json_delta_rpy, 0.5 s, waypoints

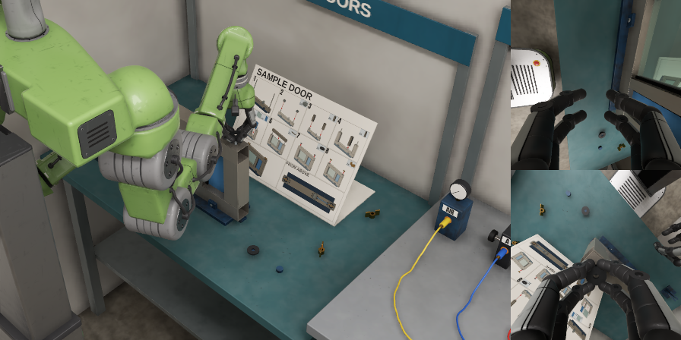R 535 16 1043, 0 0 -100, -70 71 0, 2, tips 19 -8 146, 18 10 146, -18 11 146, -18 -9 146. L 375 145 907, 34 -6 -94, 94 2 34, 28, tips 18 22 147, 18 -22 146, -18 -22 146, -18 21 147. Base. Camera -498 -970 2121, 57 51 -64, 67 -74 1

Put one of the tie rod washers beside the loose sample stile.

{"right": {"position": {"x": -0.4, "y": -0.1, "z": -10.7}, "rotation": {"roll": 0.1, "pitch": 0.0, "yaw": -0.1}, "grip": 0.00, "thumb": {"thumb_x": -0.6, "thumb_y": 0.7, "thumb_z": -0.3}, "index": {"index_x": 0.0, "index_y": -2.1, "index_z": -0.9}, "middle": {"middle_x": 0.0, "middle_y": -0.7, "middle_z": -0.2}, "ring": {"ring_x": 0.0, "ring_y": 1.5, "ring_z": -0.3}}, "left": {"position": {"x": 0.0, "y": -0.1, "z": 0.0}, "rotation": {"roll": 0.1, "pitch": 0.0, "yaw": 0.0}, "thumb": {"thumb_x": 0.0, "thumb_y": -0.7, "thumb_z": -0.1}, "index": {"index_x": 0.0, "index_y": -0.7, "index_z": 0.1}, "middle": {"middle_x": 0.0, "middle_y": -0.8, "middle_z": -0.1}, "ring": {"ring_x": 0.0, "ring_y": -0.5, "ring_z": -0.3}}}
